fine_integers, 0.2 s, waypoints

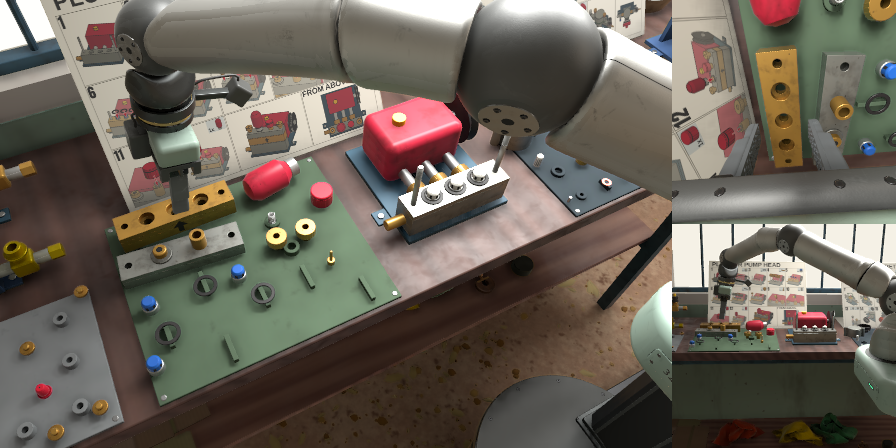R 560 -503 70, 14 0 -99, 1 100 0, 48. Camera 587 5 621, -28 -53 -80, -89 45 1
56048,-50293,6961,125,29967,-45,4814

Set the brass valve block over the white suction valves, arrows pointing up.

56290,-50351,5712,57,29965,-46,4814
